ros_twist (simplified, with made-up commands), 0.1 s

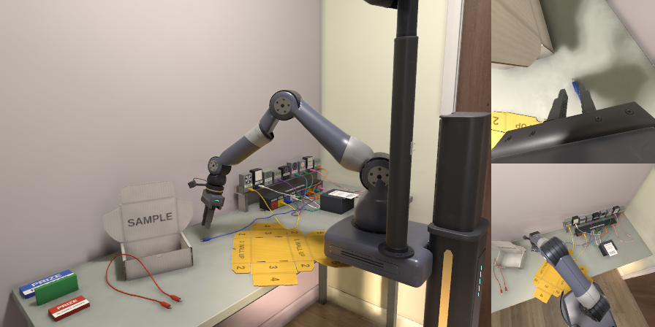R 591 283 69, 11 28 -95, 93 -37 0, 25. Base. Camera -400 1043 549, 70 -69 -20, -71 -70 -4

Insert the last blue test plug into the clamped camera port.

twist: {linear: {x: 0.004, y: -0.001, z: -0.035}, angular: {x: 0.00, y: 0.00, z: 0.04}}
gripper: {position: 0.025}
cmd_vel: {linear: {x: 0.000, y: 0.000}, angular: {z: 0.00}}
